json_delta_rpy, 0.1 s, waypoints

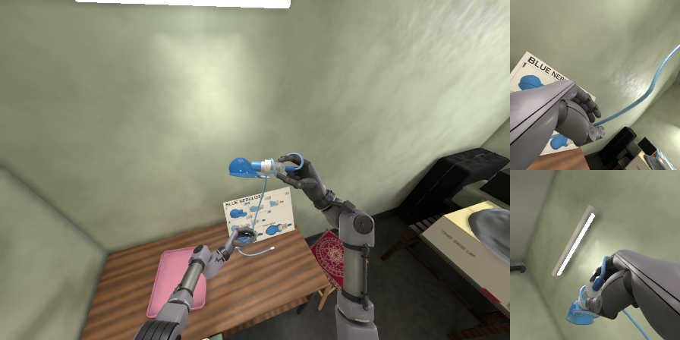R 614 -27 726, -14 96 25, 89 0 46, 27, tips 13 29 124, 23 71 125, 5 72 126, -12 43 56, -28 40 51. L 654 58 286, 22 -97 -6, -96 -20 -18, 15, tips 15 -32 124, 22 -62 125, 5 -61 125, -12 -61 122, -31 -61 110. Base. Head 6 40. Camera 245 9 1028, 76 8 -64, 10 -99 0

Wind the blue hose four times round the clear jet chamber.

{"right": {"position": {"x": -0.5, "y": 0.2, "z": -0.4}, "grip": 0.13, "thumb": {"thumb_x": 7.7, "thumb_y": 43.6, "thumb_z": -22.8}, "index": {"index_x": -2.0, "index_y": -23.6, "index_z": -7.8}, "middle": {"middle_x": 0.0, "middle_y": -25.5, "middle_z": -10.7}, "ring": {"ring_x": 0.1, "ring_y": 0.1, "ring_z": 0.0}, "little": {"little_x": 0.4, "little_y": -0.8, "little_z": -0.1}}, "left": {"rotation": {"roll": 0.1, "pitch": 0.5, "yaw": 0.0}, "grip": 0.07, "thumb": {"thumb_x": 0.0, "thumb_y": -3.2, "thumb_z": 0.0}, "index": {"index_x": 0.0, "index_y": 4.0, "index_z": 0.0}, "middle": {"middle_x": 0.0, "middle_y": 5.0, "middle_z": 0.0}, "ring": {"ring_x": 0.0, "ring_y": 5.0, "ring_z": 0.0}, "little": {"little_x": 1.0, "little_y": 6.0, "little_z": 0.0}}, "base": {"forward": 0.1, "left": 0.1, "turn_left": 0.0}, "head": {"pan": -0.1, "tilt": 0.0}}
